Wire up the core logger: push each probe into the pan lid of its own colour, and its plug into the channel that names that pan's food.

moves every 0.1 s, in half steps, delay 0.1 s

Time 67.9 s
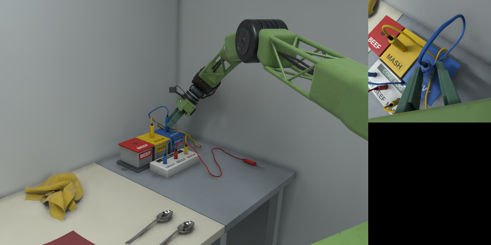C520 R485640624437577490485500599028e556537533

R514496499500514500500
R523494501500522500500
R526496501499528502496
R520496498500532503500
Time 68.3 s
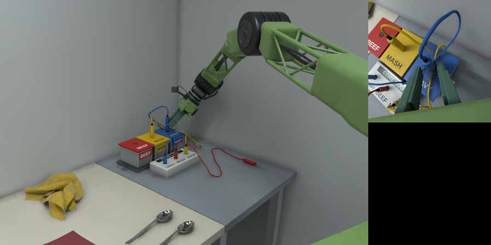C520 R487639624436577496495500600028e557531532

R511498496500534503492
R503498497499534502500
R500500497499534502495
R498500496500534500500
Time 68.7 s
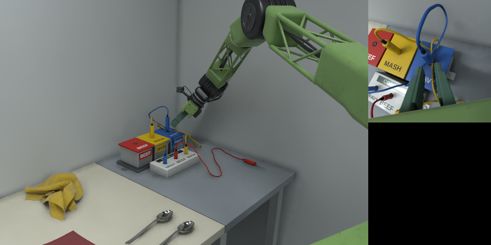C520 R490639624436575514522501597018e557517529

R498502493500534500496
R498502493500534497500
R500504494500534497500
R500504497500530497500
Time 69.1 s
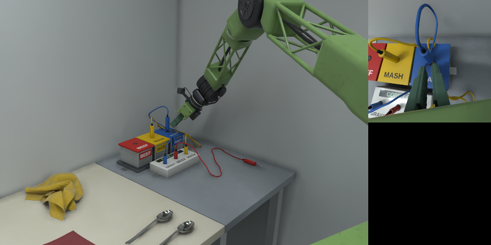C520 R490639623441576528543501590011e554511526

R501512496500524494500
R498520499500514497500
R497524500501506498540
R500518503500500500540
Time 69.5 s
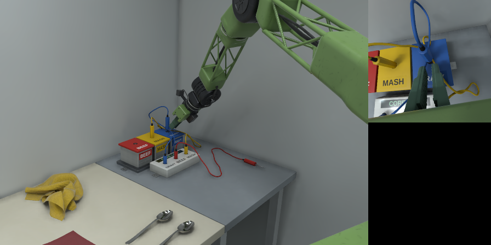C520 R490641622448577537559500581011e550509524

R499506502500500500540
R500500500
hold
hold
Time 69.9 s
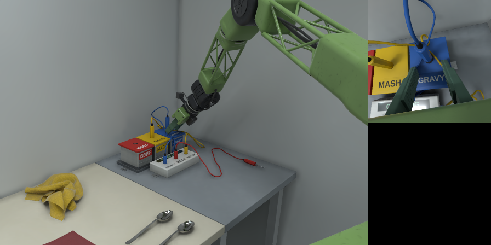C520 R490644622448577538559500581053e550510524

R499500502500500500491
R492490506
R485480514500500500476
R481480516
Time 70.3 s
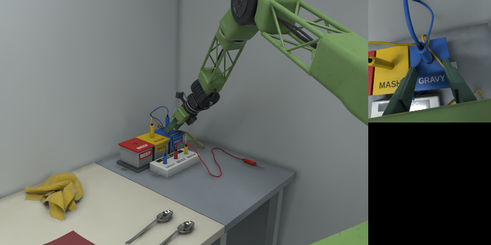C520 R489643623448577538559500581047e550510524

R481490516
R487498510
hold
R499498502
